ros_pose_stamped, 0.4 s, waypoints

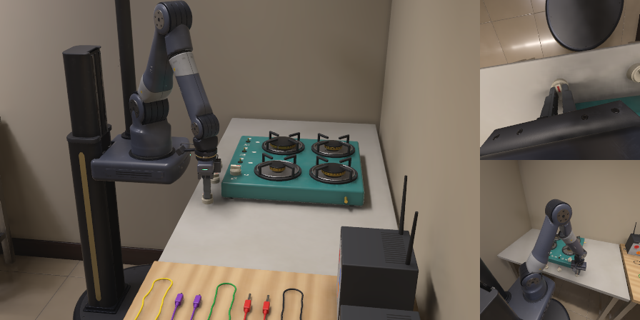R 304 -233 870, 0 0 -100, -13 99 0, 11. Base. Camera 634 -1807 1650, -13 91 -38, 99 14 0
pose: {position: {x: 0.3043, y: -0.2330, z: 0.8703}, orientation: {x: -0.065, y: 0.998, z: -0.001, w: 0.001}}
gripper: {position: 0.0114}
base: {forward: 0.0000, left: 0.0000, turn_left: 0.000}

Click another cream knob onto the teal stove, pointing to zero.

pose: {position: {x: 0.3040, y: -0.2327, z: 0.8761}, orientation: {x: -0.066, y: 0.998, z: -0.001, w: 0.002}}
gripper: {position: 0.0000}
base: {forward: 0.0000, left: 0.0001, turn_left: 0.000}
